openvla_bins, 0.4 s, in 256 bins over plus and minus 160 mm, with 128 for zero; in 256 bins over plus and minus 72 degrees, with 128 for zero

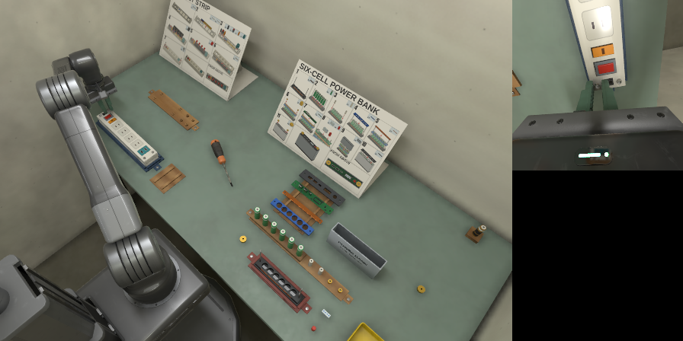R -565 -236 1421, -1 55 84, -77 53 -35, 13. Base. Camera 1944, 1 -54 -84

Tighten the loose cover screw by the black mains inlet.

128 128 128 128 82 57 30 128 128 128
